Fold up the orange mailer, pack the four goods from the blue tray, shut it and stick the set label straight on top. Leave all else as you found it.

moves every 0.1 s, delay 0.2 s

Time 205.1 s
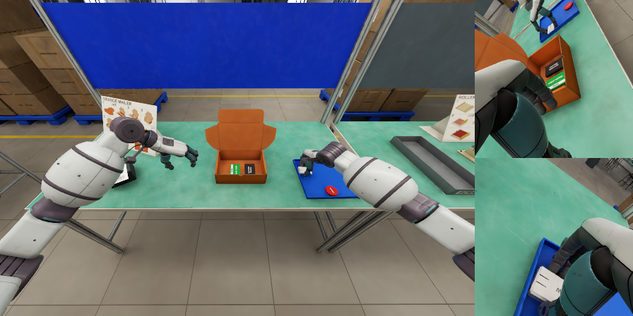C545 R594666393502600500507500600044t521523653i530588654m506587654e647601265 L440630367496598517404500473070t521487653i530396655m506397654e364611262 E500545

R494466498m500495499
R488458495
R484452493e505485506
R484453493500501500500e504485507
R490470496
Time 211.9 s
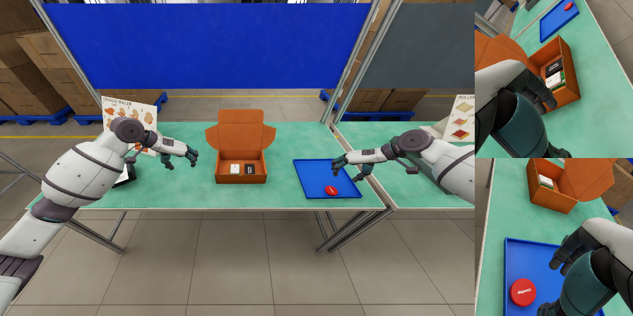C545 R624641361500600502413499549057t521519653i530596655m506597655e669569242 L440630367496598517404500473070t521487653i530396655m506397654e364611262 E500545

R494517497500492500500t500499500i500501500m500501500
R489534495500484500500t500496500i500505500m500504500
R486543495500482500500t500493500i500507500m500507500
R489538497500484500500
R492532497500490500500
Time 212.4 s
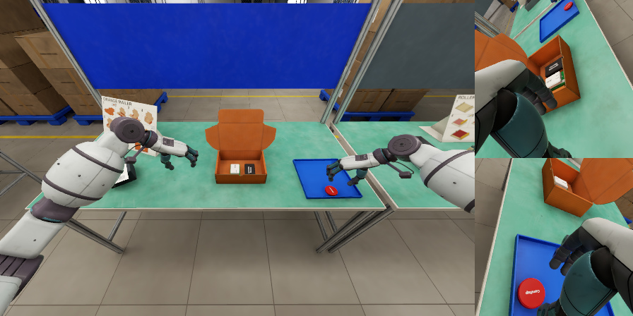C545 R620652360500600502406500533063t521516653i530600655m506600655e665577246 L440630367495598517404500473070t521487653i530396655m506397654e364611262 E500545

R496525498e495510505
R499521499
R500519500
R500513500
hold
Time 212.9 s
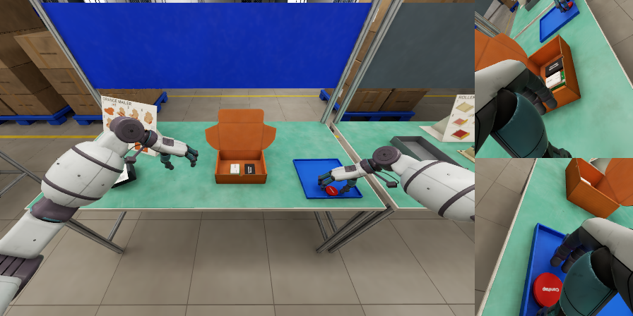C545 R618666359500600502403499525070t521513653i530603655m506604655e662584249 L440629367495598517404500473070t521487653i530396655m506397654e364611262 E500545

hold
hold
R501502500t500504500i500498500m500498500
R500501500t500507500i500495500m500495500
R500500500
Ri500495500m500495500
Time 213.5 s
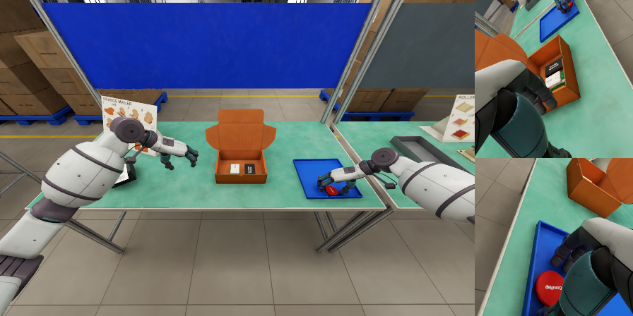C545 R618666359500600502403499525068t521514653i530602655m506602655e662584249 L440630367496598517404500473070t521487653i530396655m506397654e364611262 E500545

R500501500t500504500i500495500m500495500
Rt500504500i500495500m500495500
Ri500495500m500495500
Rt500504500i500495500m500495500
Rt500504500i500495500m500495500
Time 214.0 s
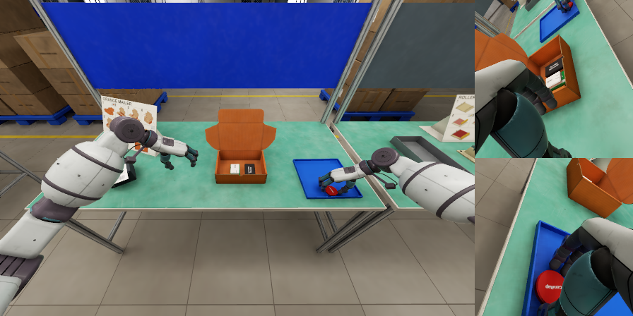C545 R618666359500600502403500525055t521520653i530595655m506594655e662584249 L440629367496598517404500473070t521487653i530396655m506397654e364611262 E500545

Rt500499500i500495500m500499500
Ri500499500m500501500
Rt500504499i500498499m500498499
R500500500t500509499i500496499m500497499
R500498500
R500490501
R499479501m500497499
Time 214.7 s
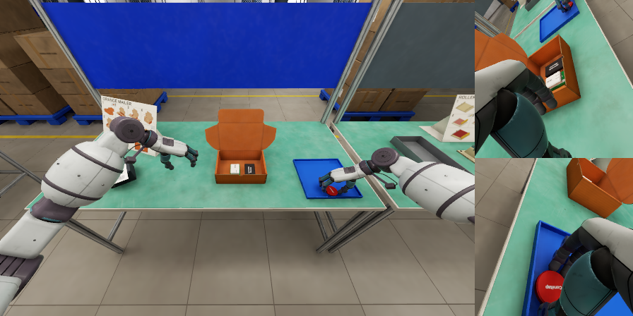C545 R618666359500600502403500525051t521521653i530592654m506592654e662584249 L440629367496598517404500473070t521487653i530396655m506397654e364611262 E500545

R494466503
R489458506t501507499
R486452508e503485507
R485453508
R490470505
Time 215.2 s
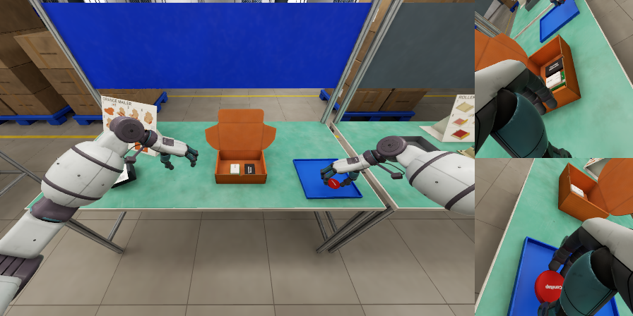C545 R614647361500600502403500525050t521521653i530592654m505591654e664578250 L440629367495598517404500473070t521487653i530396655m506397654e364611262 E500545

R496491502
hold
hold
hold
hold
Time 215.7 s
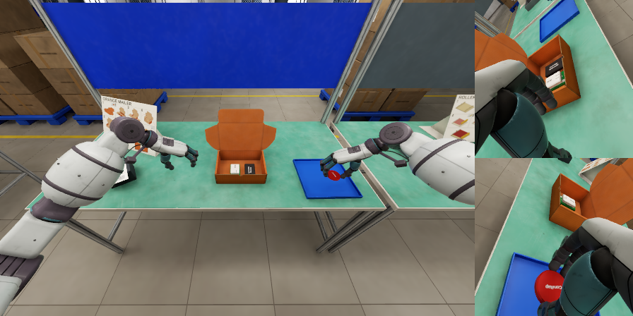C545 R612640363500600502403500525050t522521653i530592654m505591654e664576251 L439630367495598517404500473070t521487653i530396655m506397654e364611262 E500545

R477496512500498500500
R454492525500496500500
R442491532499495500500
R443491532500496500500e473516544
R443491529500496500500e472512542
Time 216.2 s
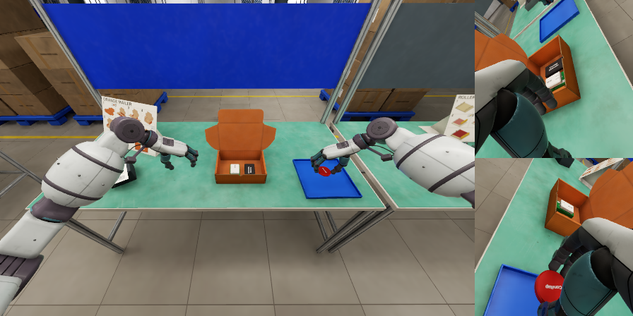C545 R596637371500600501402499520050t522521653i530592654m505591654e657583263 L439629367495598517404500473070t521487653i530396655m506397654e364611262 E500545

R443492525501495500500e470512541
R440495521501495500500e468512539
R439498518500495500500e468511536
R438499514500495500500
R437501511501495500500
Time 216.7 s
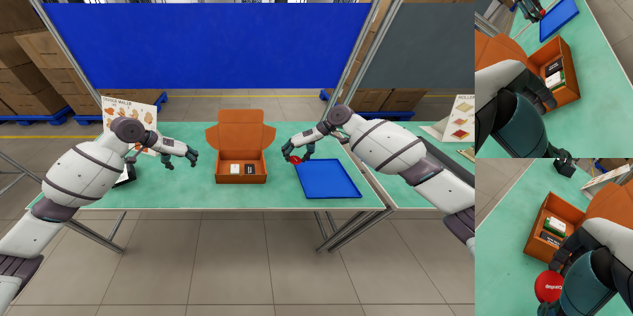C545 R564634384500600501401500511050t522521653i530592654m505591654e640590285 L439630367495598517404500473070t521487653i530396655m506397654e364611263 E500545

R437501509501495500500
R437502508500496500500
R437505508500496500500e462506527
R440509508501495501500e463506524
R457524505
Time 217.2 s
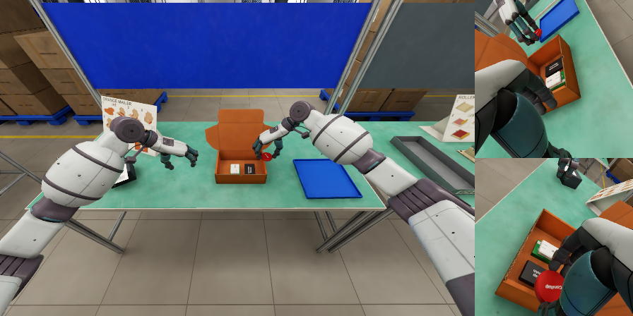C545 R530635389500600501400500503050t522521653i530592654m505591654e620595302 L440630367495598517404500473070t521487653i530396655m506397654e364611262 E500545

R476540502500498500500
R492546501
R499544500
R502537499
R500527499
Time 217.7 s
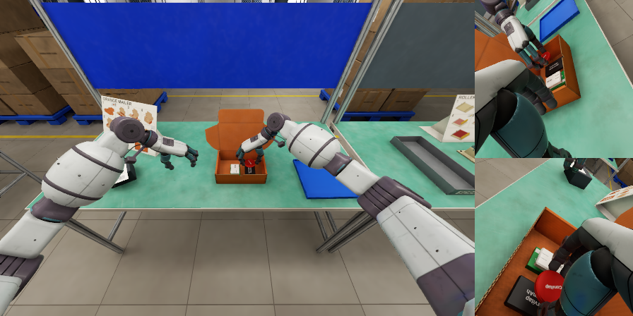C545 R518654391500600501400500499050t522521653i530592654m505591654e609603304 L440630367495598517404500473070t521487653i530396655m506397654e364611262 E500545

R500514500
hold
R501500500
hold
hold
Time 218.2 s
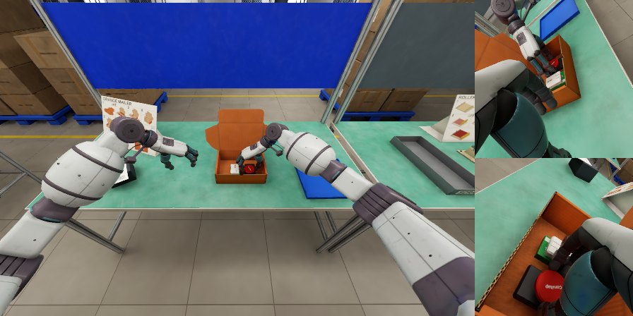C545 R518662391500600501400500499050t522521653i530592654m505591654e607606303 L440630367496598517404500473070t521487653i530396655m506397654e364611262 E500545

hold
Rt500504500i500498500m500499500 L506494520503513498500
Rt501500500i500499500m500499500 L512488540506526496500
R500500502t500499500i500501500m500501500 L514485550506530496500
R500498502 L514487550506530496500
R500485500t500499500i500502500m500502500e506492502 L514486549507530496500
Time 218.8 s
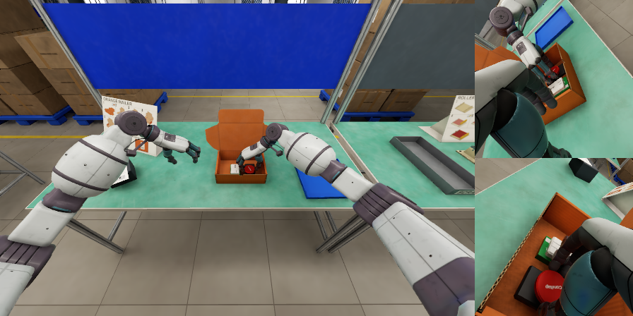C545 R518661391500600502400500499052t522520653i530592654m505592654e608606303 L443626378504597523400505498070t521487653i530396655m506397654e373609278 E500545

R500470499t500497500i500504500m500505500 L514485547507530496500
R501458499t500494500i500507500m500508500 L514484548507530496500
R502453499501500501500t500493500i500509500m500510500 L513486545507528497500
R511453498504496502500 L509492529505517499500
R522455495507492504500
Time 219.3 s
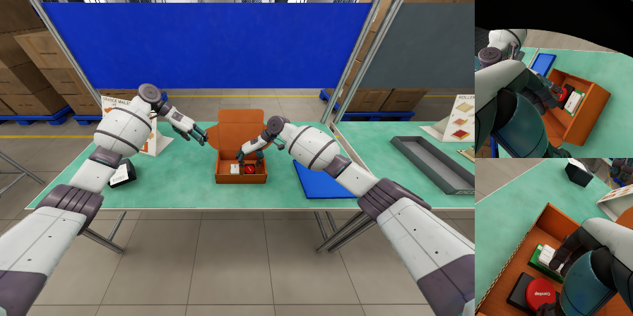C545 R518648390500600502400500499061t522516653i530598654m505598654e611599305 L451618404527593525416511553070t521487653i530396655m506397654e396595308 E500545

R535462490511487506500t500499500e534489482
R545470489515483507500e539491474
R551476496516481508500
R551481507514479507500 L501501501
R545484524509479505500
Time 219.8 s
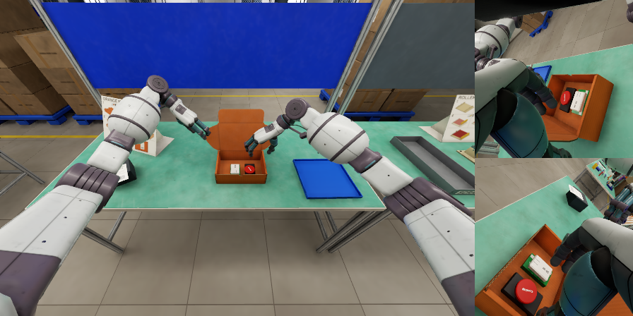C545 R534627388488597521403493477071t522512653i530603654m505603654e628594296 L453617409530592525421509561070t521487653i530396655m505397654e398593311 E500545

R538485538504480502500
R532486545502482501500
R527489543501483500500
R516493527500489499500
hold
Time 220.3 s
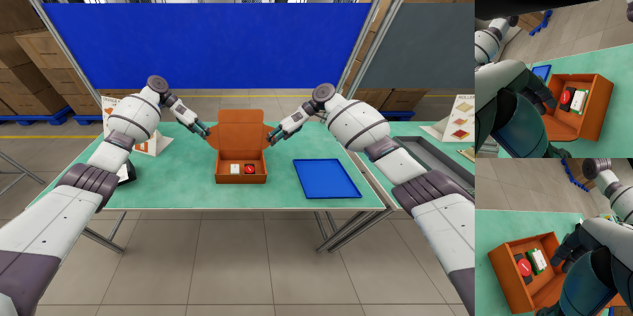C545 R555618404471592526419490443071t522512653i530603654m505603654e619585307 L453617409530592525421509561070t521487653i530396655m505397654e398593311 E500545

hold
hold
hold
R500501501
L499501501
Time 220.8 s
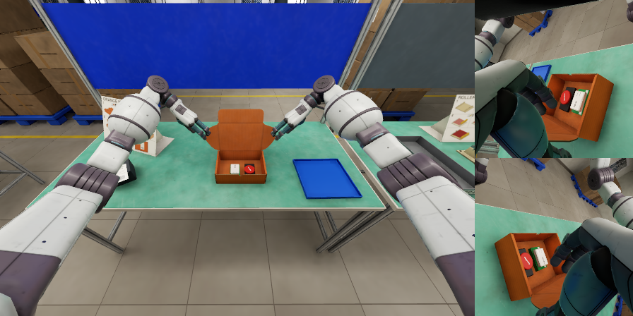C545 R557617409470592524422491438071t522512653i530603654m505603654e617583311 L453617409530592525421509561070t521487653i530396655m505397654e398593311 E500545

R500501501 L499501501
hold
L500500500
hold
hold
R484504511500491500500 L514503503500509500500
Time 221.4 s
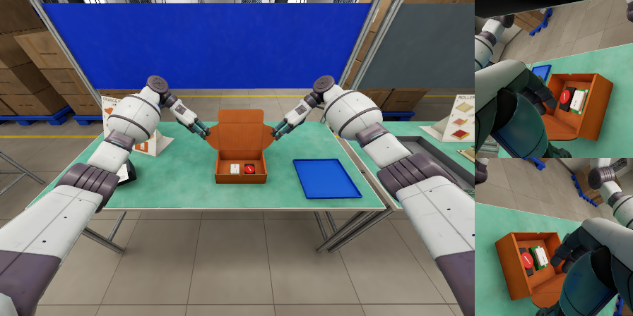C545 R557617409470592524422491438071t522512653i530603654m505603654e616583311 L452617409530592525421509561070t521487653i530396655m505397654e398593311 E500545

R469507519500484500500 L528505505500516500500
R462508517500488500500e459487527 L534507508500512500500
R468507507500497499500 L530508508
R477502496501507499500 L524502501500493501500
R486497488501515500500 L518495494500485500500
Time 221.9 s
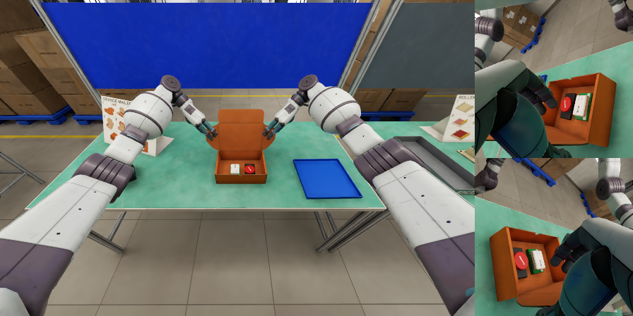C546 R544620414467592519433491427071t522512653i530603654m505604654e602579319 L465621411533592520431510572070t521487653i530396655m505397654e410589317 E500545

R492497484500520501500 L511497490500481500500
R493498485500522501500 L508499491500479499500
R495499489499521503500 L505500492499478497500
R497500490498521506500t500501500 L503501492498479494500
R498500490498521508500e526516473 L502499491498480492500
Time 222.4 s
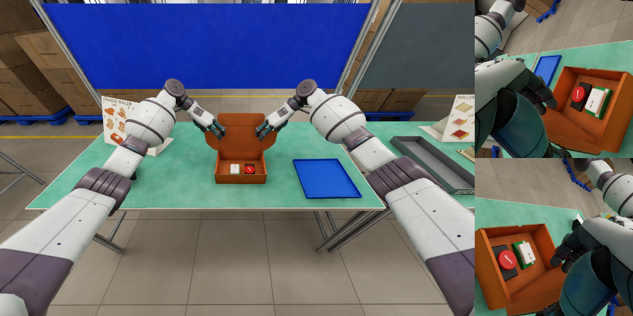C545 R539619409475592529412491453071t522512653i530603654m505604654e615589309 L471619409525592529411510545070t521487653i530396655m505397654e403601309 E500545

R498499490498520509500t500502500 L502499490498480492500
R497498490499519510500 L504498489498481491500
R495498490499519511500 L505499489499482489500
R494498490499518513500 L506499490500483487500t501499500
R492498490500516515500 L508498490500483485500e494527469
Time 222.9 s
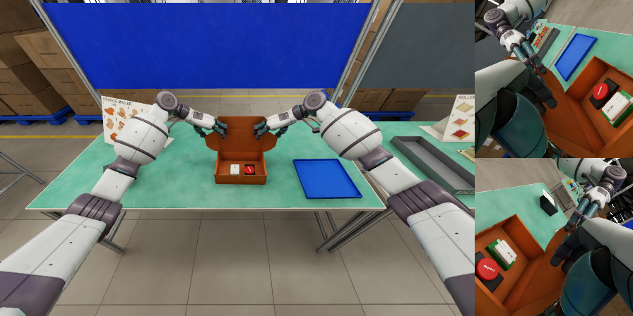C545 R537619404473590534404475488070t520512653i530603654m506603654e626597295 L473619404527590535404525510071t520489653i530396655m506397654e396614295 E500545

R491498490501515516500t503502501 L510498491500485484500t503498500
R488498491502512517500 L512498491501488483500t503497500m500500501
R485497491502506520500 L515497491502495481500i500501500
R484498492502500520500t503502500i499499500e488529482 L515498492503500481500t501493500i500504500m500502500
R489500496502498513500t502505500i499497500m500498500 L510499496502501487500t501489500i500506500m500503499
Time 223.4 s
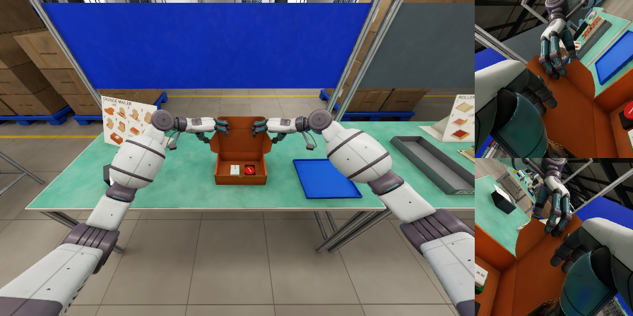C545 R531616399456579543415448509072t520510654i530603654m505603654e630609281 L479616400543579543415552489073t521490653i530396655m506397655e397628280 E500545

Rt501506500i500496500 Lt500497500i500499500m500500499
Rt501506500 Li500497500m500499500
Rt501501500i500502500m500501500
Lt501500500
R502499499500499500500t502500500i500498500m500498500 L497501499500501500500i500502500m500502500
